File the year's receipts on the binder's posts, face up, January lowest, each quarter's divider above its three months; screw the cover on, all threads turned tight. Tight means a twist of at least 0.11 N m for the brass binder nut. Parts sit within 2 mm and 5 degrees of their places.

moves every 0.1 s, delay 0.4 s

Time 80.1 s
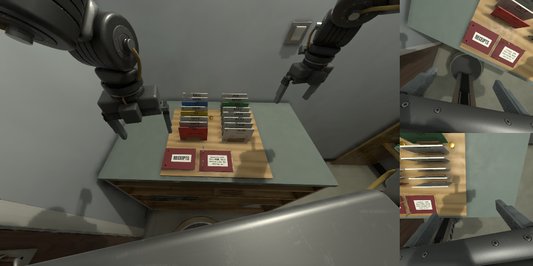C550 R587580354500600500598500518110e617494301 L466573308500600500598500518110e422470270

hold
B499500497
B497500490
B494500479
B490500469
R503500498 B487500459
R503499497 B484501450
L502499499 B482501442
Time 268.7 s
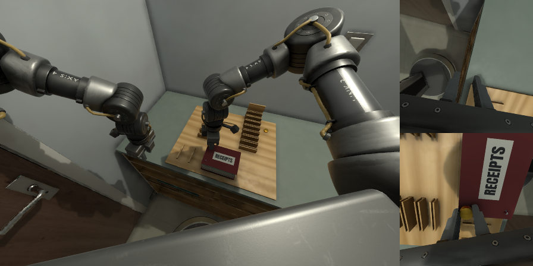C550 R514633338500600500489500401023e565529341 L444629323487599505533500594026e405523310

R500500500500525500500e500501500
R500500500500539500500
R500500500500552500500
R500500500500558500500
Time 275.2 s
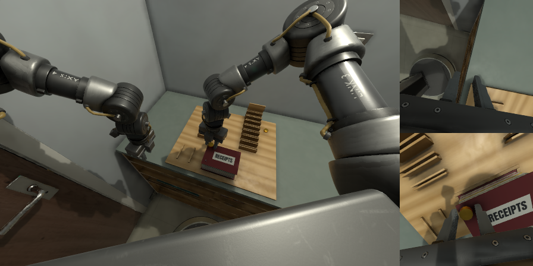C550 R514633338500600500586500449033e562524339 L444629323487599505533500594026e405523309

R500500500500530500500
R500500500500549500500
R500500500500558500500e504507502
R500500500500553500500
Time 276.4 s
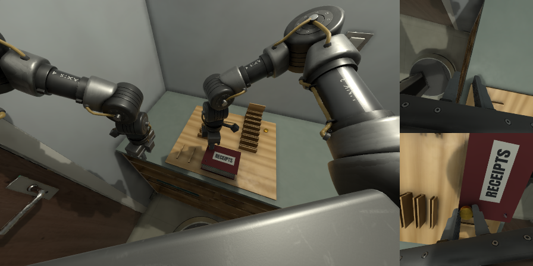C550 R514633338500600500499500400023e565529340 L444629323487599505533500594026e405523309

R500500500500558500500
R500500500500553500500e503506501
R501500500500539500500
R501500500500527500500
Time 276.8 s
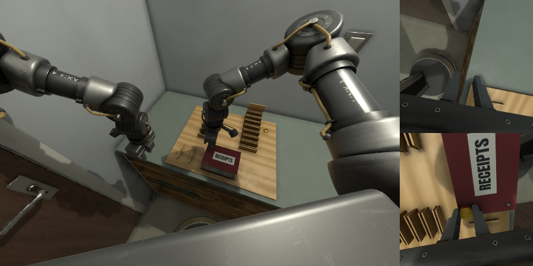C550 R514633338500600500456500410023e566531341 L444629323487599505533500594026e405523309

R501500500500521500500
R500500500500519500500
R500500500500519500500
R500500500500525500500
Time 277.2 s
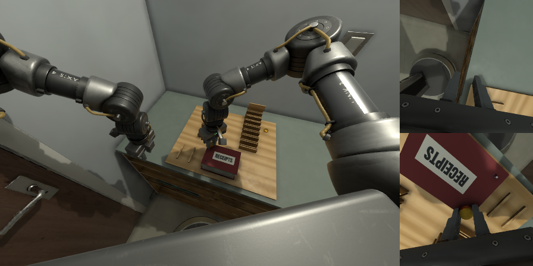C550 R514633338500600500411500455023e567533341 L444629323487599505533500594026e405523309

R500500500500539500500e502504501
R501500500500552500500
R501500500500558500500
R501500500500554499500e501506501
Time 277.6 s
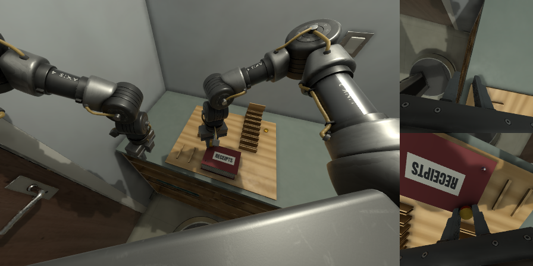C550 R514633338500600500402500478023e568534342 L444629323487599505533500594026e405523309

R501500500500539500500
R501500500500526500500
R501500500500521500500
R501500500500520500500
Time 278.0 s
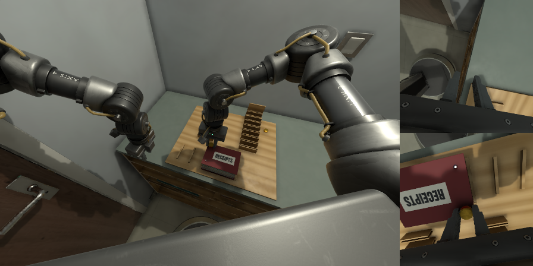C550 R514633338500600500409500542023e569537342 L444629323487599505533500594026e405523309

R501500500500519499500
R501500500500525499500
R501501500500539500500e500503500
R500501500500552500500e500497500
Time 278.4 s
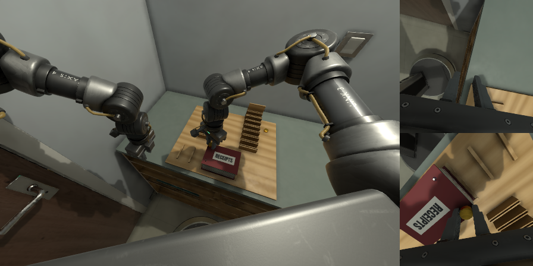C550 R514633338500600500439500579023e570538342 L444629323487599505533500594026e405523309

R501501500500558500500e497494499
R501501500500559500500
R501501500500559500500
R501501500500550500500
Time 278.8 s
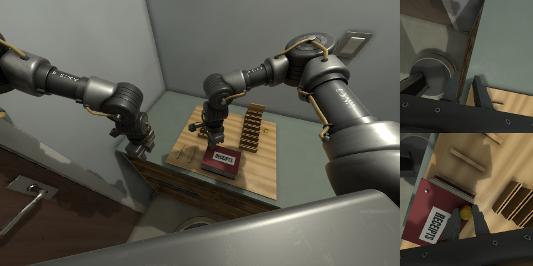C550 R514633338500600500479500598023e570539342 L444629323487599505533500594026e405523309

R501501500500530500500e499502500
hold
hold
hold
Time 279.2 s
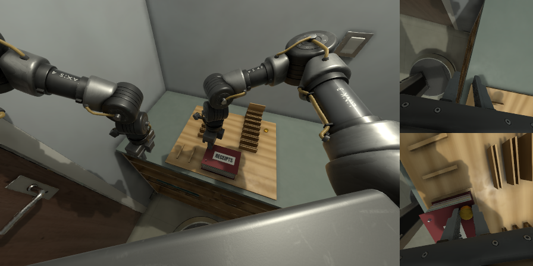C550 R514633338500600500557500582023e570540342 L444629323487599505533500594026e405523309

R501501500500500500510
hold
hold
hold
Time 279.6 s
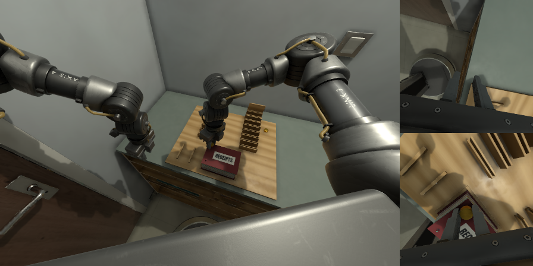C550 R514633338500600500570500571023e570539342 L444629323487599505533500594026e405523309

R499499499500498500500
R499499499500481500500
R499499500500459500500
R500500500500445500500
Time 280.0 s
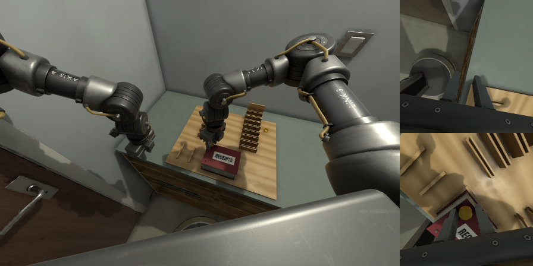C550 R515633338500600500570500571033e570540342 L444629323487599505533500594026e405523309

R500500500500441500500e497491499
R500500500500440500500
R500500500500441500500
R500500500500441500500e497493499
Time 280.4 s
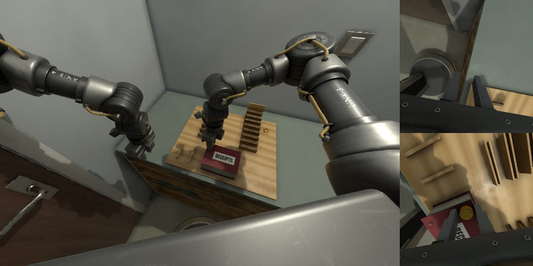C550 R514633338500600500540500592033e570539342 L444629323487599505533500594026e405523309

R500499500500441500500
R500499500500441500500
R500500499500441500500e495491498
R500500500500441500500
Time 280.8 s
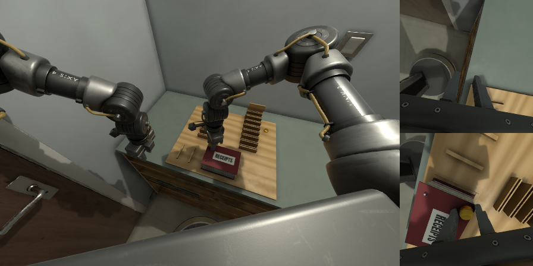C550 R514634338500600500460500592033e569536342 L444629323487599505533500594026e405523309

R500500500500441500500
R500500500500441500500e496491498
R500500500500441500500
R501499500500441500500
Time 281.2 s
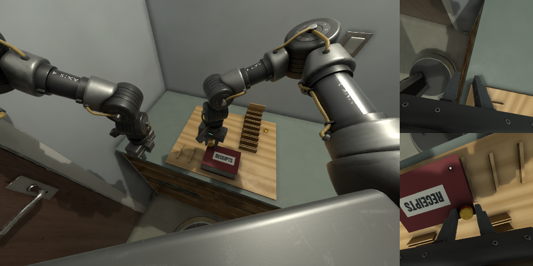C550 R514633338500600500405500532033e567533341 L444629323487599505533500594026e405523309

R500500499499441500500e495491498
R500500500499441500500
R500500500500440500500
R500500500500441501500
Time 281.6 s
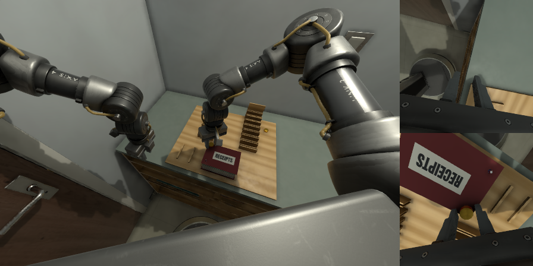C550 R514633338500600500412500452033e565529341 L444629323487599505533500594026e405523309

R500499500500441501500
R500500500500441500500e500499500
R500500499500440500500
R500500499499440500500
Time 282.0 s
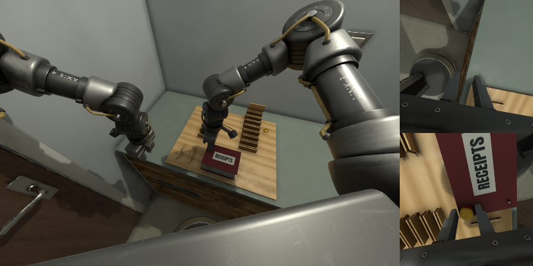C550 R514633338500600500476500403033e563526340 L444629323487599505533500594026e405523309

R500499500500442500500
R500500500500459500500e500500500
R500500500500481500467
hold
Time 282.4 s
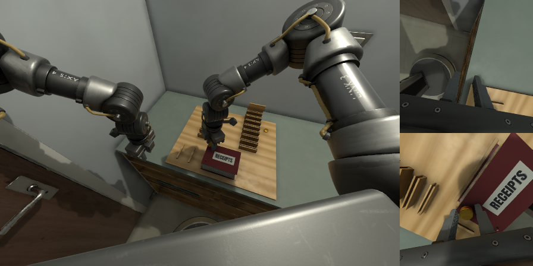C550 R514633338500600500564500423033e562525339 L444629323487599505533500594026e405523309

hold
hold
R500500500500502500500
R500500500500519500500
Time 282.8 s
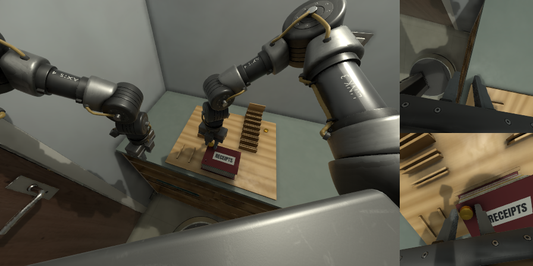C550 R514633338500600500587500451024e562525339 L444629323487599505533500594026e405523309

R500500500500541500500
R500500500500555500500
R500500500500559500500
R500500500500559500500e505508502
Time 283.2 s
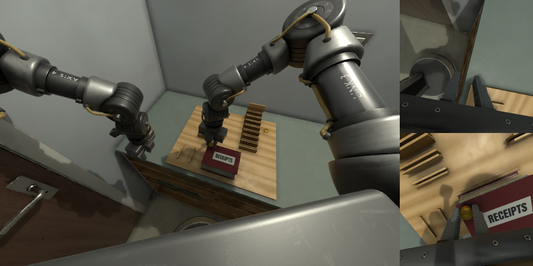C550 R514633338500600500582500443023e562525339 L444629323487599505533500594026e405523309

R500500500500559500500
R500500500500559499500
R500500500500559499500e503508502
R500500500501560500500
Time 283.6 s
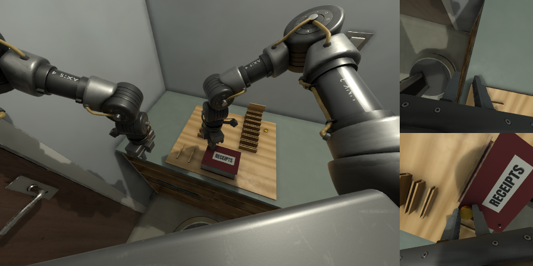C550 R514633338500600499528500404023e564528340 L444629323487599505533500594026e405523309

R500500500501560500500e503506501
R500500500500559500500
R500500500500559499500
R500500500500559499500
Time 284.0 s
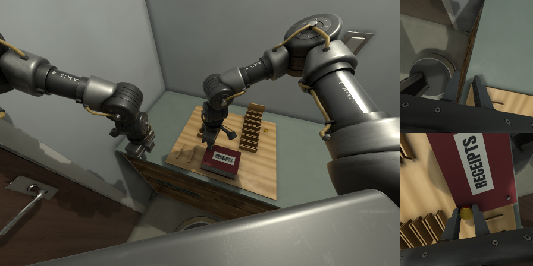C550 R514633338500600499448499414023e566531341 L444629323487599505533500594026e405523309

R500500500500559499500e501505501
R500501500500559499500
R500501500500559499500
R500501500500559499500
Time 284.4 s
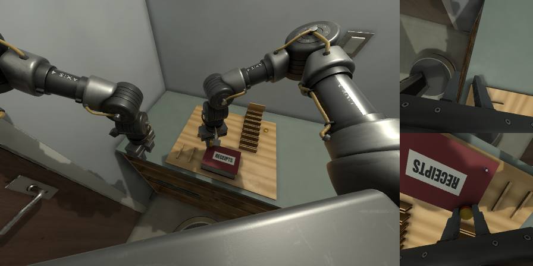C550 R514633338500600500400500491023e568535342 L444629323487599505533500594026e405523309

R501501500500559499500e501506501
R501501500500560499500
R501501500500559499500e499496500
R501501500500559500500
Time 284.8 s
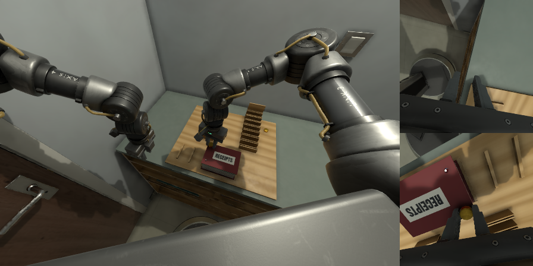C550 R514633338500600500425500567023e569538342 L444629323487599505533500594026e405523309

R501501500500559500500e500500500
R501501500500559499500
R501501500500558499500
R500501500500541500500
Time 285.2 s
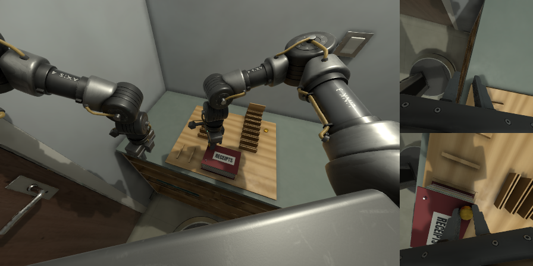C550 R514633338500600500499500600023e570539342 L444629323487599505533500594026e405523310

R500501500500519500500
hold
hold
R501501500500499500510
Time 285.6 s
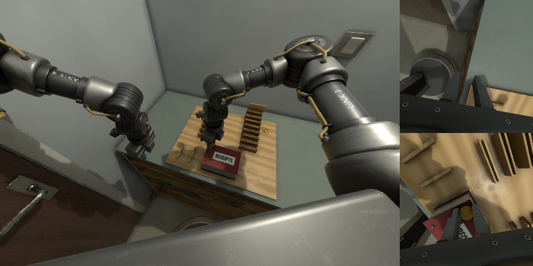C550 R514634338500600500563500578023e570541343 L444629323487599505533500594026e405523309

hold
hold
hold
R499499499500498500500
R499499499500482500500e496493499
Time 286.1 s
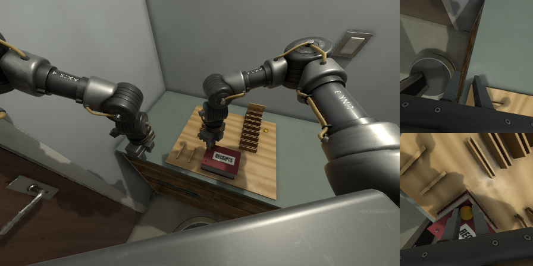C550 R514634338500600500570500572023e570542343 L444629323487599505533500594026e405523310

R499499499500460500500
R500500500500445500500
R500500500500441500500
R501500500500441500500e497492499
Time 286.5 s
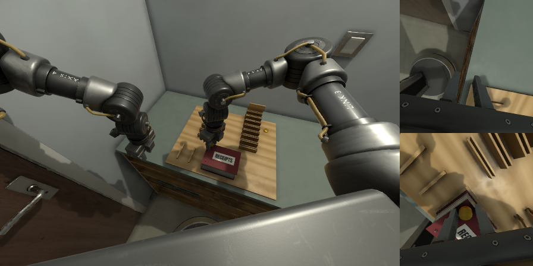C550 R514634338500600500567500574033e570541342 L444629323487599505533500594026e405523309

R501500500500441500500
R500500500500442500500
R500500500500441500500e498493499
R499499500499441500500
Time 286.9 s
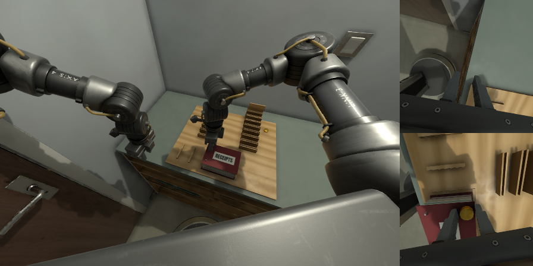C550 R514634338500600500499500600033e569538342 L444629323487599505533500594026e405523309

R500499500500442500500e495490498
R500500500500441500500
R500500500500440500500
R500500500499441500500e496491498
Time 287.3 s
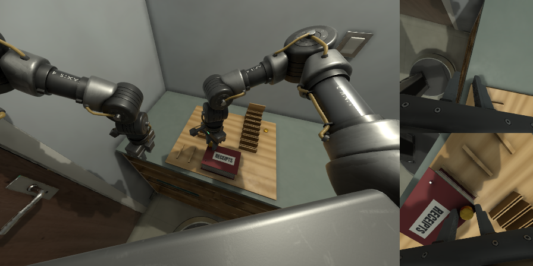C550 R514634338500600500426500567033e568535342 L444629323487599505533500594026e405523309

R500500500499441500500
R500500500500441501500
R500500499500441501500
R500500499500441500500e495491498
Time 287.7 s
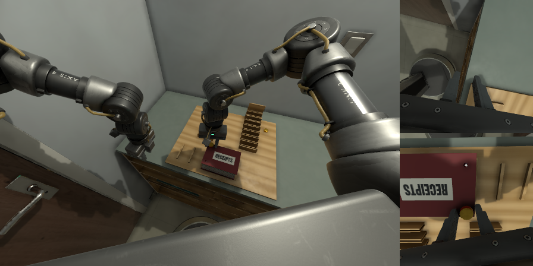C550 R514634338500600500400500502033e566532341 L444629323487599505533500594026e405523309

R500499500500441500500
R500499500500441500500
R500500500499442500500e496492498
R500500500499442500500
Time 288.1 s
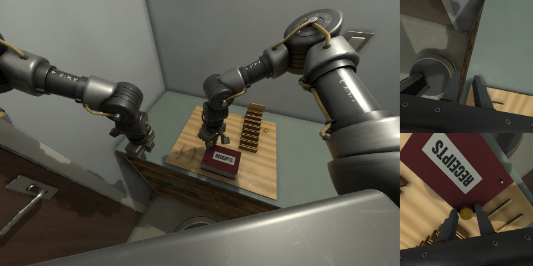C550 R514634338500600500439500421033e564528340 L444629323487599505533500594026e405523309

R500500500500441500500e500500500
R500500500500441501500
R500500500500442500500
R500499500500460500500
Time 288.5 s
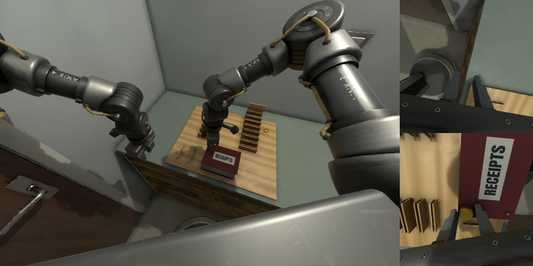C550 R514634338500600500516499401033e562525339 L444629323487599505533500594026e405523309

R500500499500481500467
hold
hold
hold
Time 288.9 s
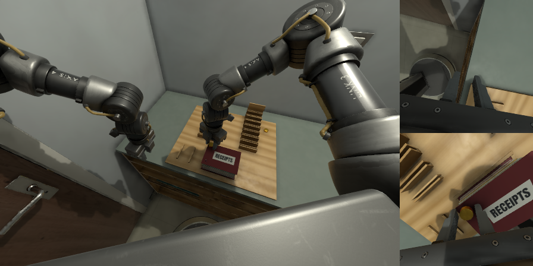C550 R514633338500600500577500436033e562525339 L444629323487599505533500594026e405523309

R500500500500502500500
R500500500500520500500
R500500500500543500500
R500500500500557500500
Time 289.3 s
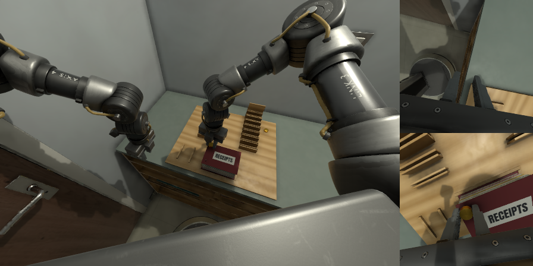C550 R514633338500600500587500450023e562525339 L444629323487599505533500594026e405523309

R500500500500561500500e504507502
R500500500500562500500
R500500500500561500500
R500500500500562500500
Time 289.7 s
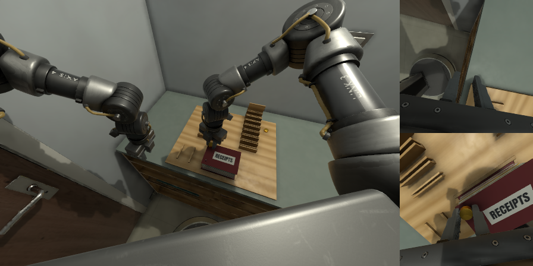C550 R514633338500600500569500428023e563526340 L444629323487599505533500594026e405523309

R500500500500562500500e504508502
R500500500500562500500
R500500500500562499500
R500500500500562499500e501506501
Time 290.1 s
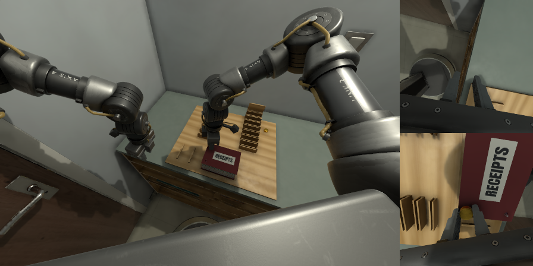C550 R514634338500600500481500402023e566531341 L444629323487599505533500594026e405523309

R500500500500562500500
R500500500501562500500
R500500500500562499500
R500500500500562499500e501506501
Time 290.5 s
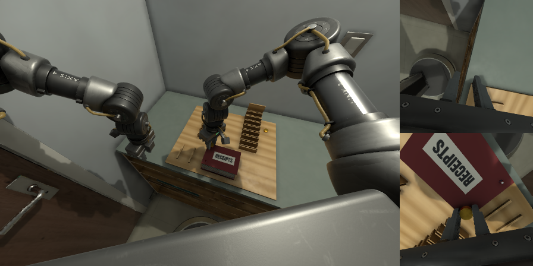C550 R514634338500600500418500443023e567533342 L444629323487599505533500594026e405523309

R500500500500561500500
R500500500500561500500
R500500500500562499500
R500500500500563499500e500503501
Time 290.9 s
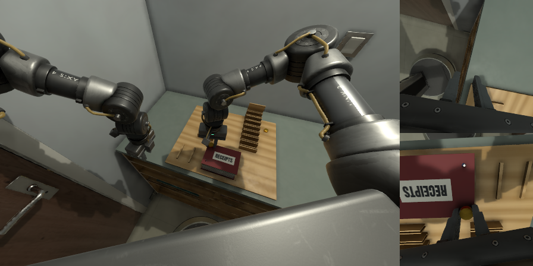C550 R514634338500600500403500526023e568537342 L444629323487599505533500594026e405523309

R500500500500562500500e496494499
R500500500500556500500
R500500500500548500500
R500500500500538500500e500502500
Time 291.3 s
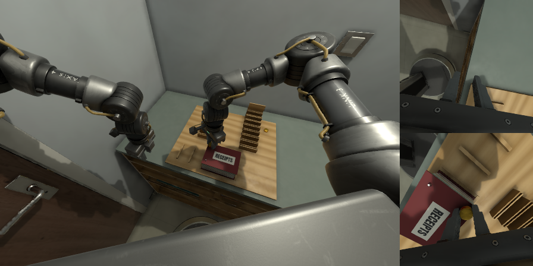C550 R514633338500600500467500594023e569540342 L444629323487599505533500594026e405523309

R500500500500530500500
R500500500500523500500
R500500500500518500500
R500500500500514500500
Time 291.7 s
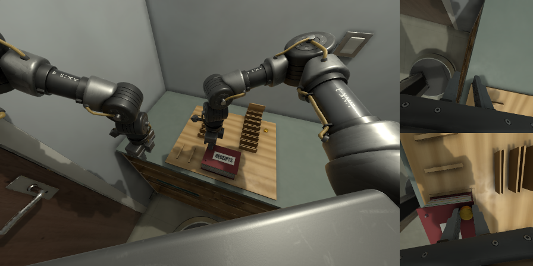C550 R514634338500600500539500592023e570539342 L444629323487599505533500594026e405523309

R500500500500510500500
R500500500500506500500
hold
hold
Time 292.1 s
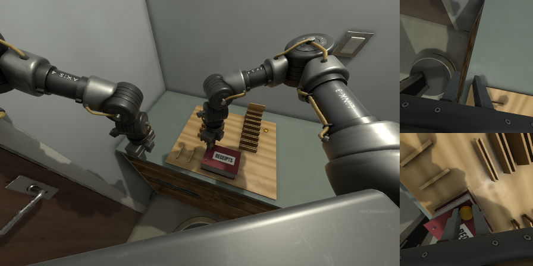C550 R514634338500600500563500578023e570540342 L444629323487599505533500594026e405523309

R500500500500501500512
hold
hold
hold
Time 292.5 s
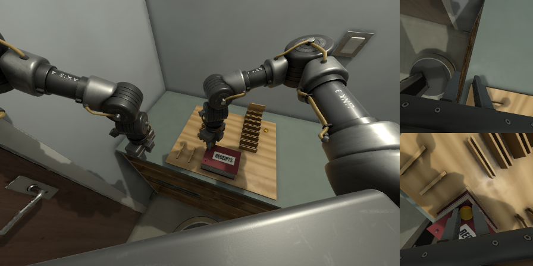C550 R514634338500600500570500572023e570540343 L444629323487599505533500594026e405523309

hold
R500493499
R500485499e500484498
R500482500e498476496
R501484501500499500500e499478496
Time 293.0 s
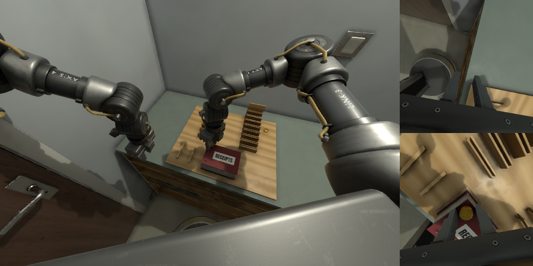C550 R514634338500600500570500571035e570540342 L444629323487599505533500594026e405523309

R509490503500489500500e506486496
R519496508500476500500e518493497
R532500514500462500500e529496496
R541500519499451500500e536493493
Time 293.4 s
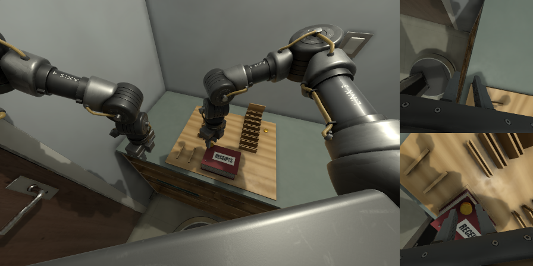C550 R514629338500600500570500571035e570535342 L444629323487599505533500594026e405523309

R546500520500444500500e541496491
R546500520500442500500e542499490
R546499520500442500500e539499489
R546500521500442500500e535496488
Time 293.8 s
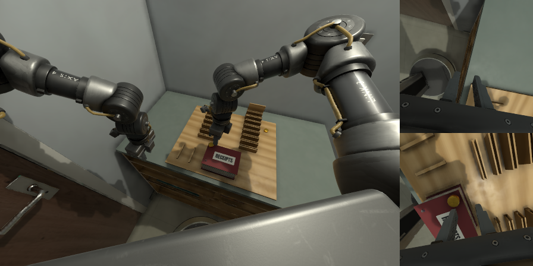C550 R526627343500600500529500596035e580530339 L444629323487599505533500594026e405523309

R547500520500441500500e531495487
R546500520500442500500e530494486
R546500520500442500500e527495486
R546500520500442500500e523496487
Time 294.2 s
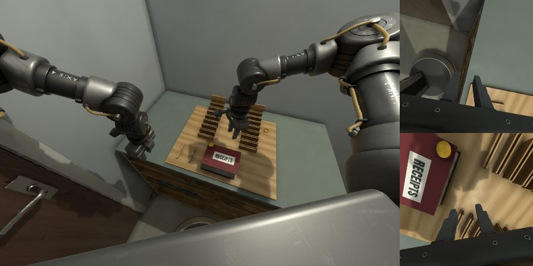C550 R542627351500600500460500592035e593530336 L444629323487599505533500594026e405523309

R545499520501442500500e520495488
R544499520501444500500e518497489
R544501520500445500500e517500490
R544502519500445500500e516508492
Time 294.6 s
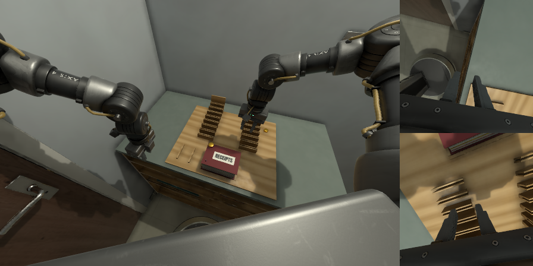C550 R561627359500600499406500534035e605528331 L444629323487599505533500594026e405523309

R543512519500445500500e517521495
R543529519500445500500e517537498
R537537516500454500500e511539501
R526532511500467500500e506530501
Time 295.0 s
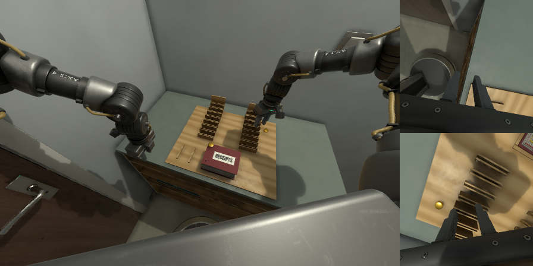C550 R581627368500600500413500450035e614528325 L444629323487599505533500594026e405523309

R514520506501481500500e504519500
hold
R500501500
hold
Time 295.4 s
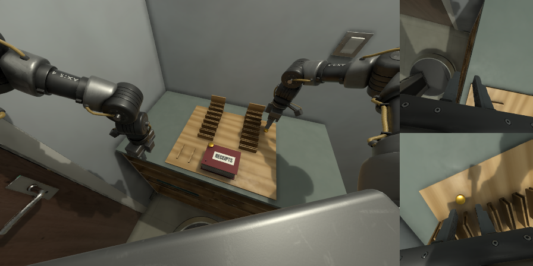C550 R596639374500600499460499408035e619541325 L443629323487599505533500594026e405523309

hold
R500503500
R500505500
R499510499
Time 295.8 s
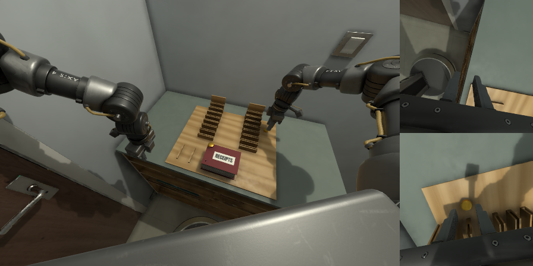C550 R597641375500600500466500406035e620544326 L444629323487599505533500594026e405523310

R499514499
R500517500
R501517500
R500513500500499500500
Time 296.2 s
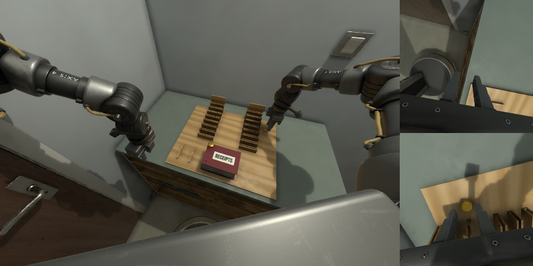C550 R597644375500600500466500406035e619545326 L444629323487599505533500594026e405523309

R500508499
hold
hold
hold
